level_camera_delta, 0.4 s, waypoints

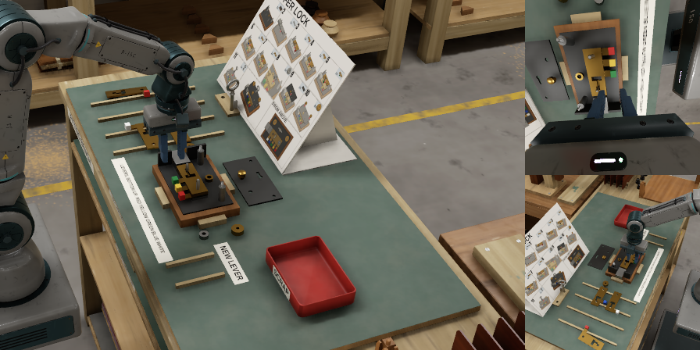R -126 1113 1495, 0 100 0, -92 0 -39, 26. Base. Camera 2104, 4 61 79, 100 -6 0

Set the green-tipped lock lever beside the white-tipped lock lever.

R507522473499500500500
